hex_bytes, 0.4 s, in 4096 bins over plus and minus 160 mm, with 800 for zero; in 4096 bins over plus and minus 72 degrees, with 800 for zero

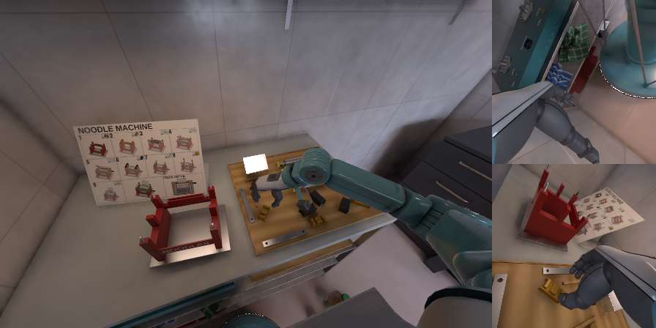R 66 472 315, 0 100 0, -91 0 42, 43, tips 15 18 124, 21 76 125, 4 76 125. L -308 749 -227, -14 89 -44, 6 -43 -90, 96, tips 15 12 123, 21 -106 124, 4 -106 125. Base. Head -17 43. Camera 1359, 0 69 73, 100 0 0

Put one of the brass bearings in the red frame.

8317F68377FE8007E19E98028307F88007B18028007B3808800800800800800800000800800800800800800800800800800800800800800
